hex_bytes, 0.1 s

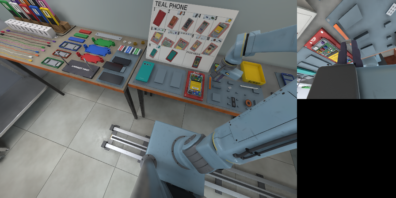R 374 437 361, 0 100 0, 75 0 -66, 12. Base. Camera 1309, 0 89 46, 100 0 0

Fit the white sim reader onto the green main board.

7AD7268098037FF6C7FFF800800800
